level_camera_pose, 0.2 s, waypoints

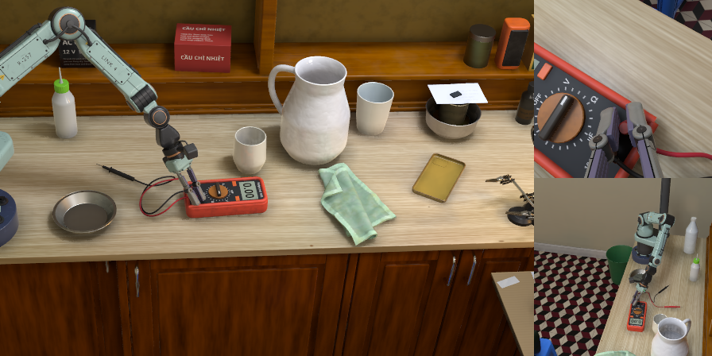R -87 1316 1486, 45 83 -32, -58 0 -81, 8. Camera 1368, 3 64 76, 100 -5 0
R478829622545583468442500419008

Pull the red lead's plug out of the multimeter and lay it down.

R478829622542585470442500419000
